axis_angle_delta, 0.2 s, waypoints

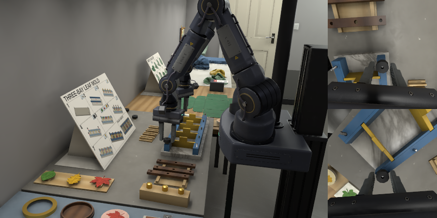R 370 -258 69, 0 0 -100, 60 80 -1, 36. L 378 122 70, 0 0 -100, 98 -18 0, 36. Base. Camera 191 1263 570, 17 -94 -31, -98 -19 3

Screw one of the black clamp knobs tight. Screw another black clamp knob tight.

right position: 0.0 0.0 0.1; rotation: 0.09 -0.06 0.99 4.7; gripper: 0.0
left position: 0.0 0.1 0.0; rotation: 0.00 0.00 1.00 25.2; gripper: 0.3
base: 0.0 0.0 0.0
